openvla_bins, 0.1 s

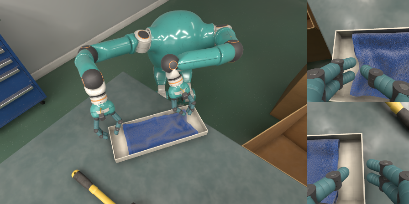R -174 126 755, 17 88 44, -95 27 -18, 26, tips 0 -22 146, 12 21 147, -12 21 146. L 144 43 822, 34 82 46, -92 39 0, 6, tips 0 12 145, 12 -11 147, -12 -11 147. Camera 773, -1 -60 -80

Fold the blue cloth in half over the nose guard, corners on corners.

127 128 128 128 128 128 52 128 128 128 128 128 128 128 128 128 128 128 128 128 128 128 13 128 128 128 128 128 128 128 128 128
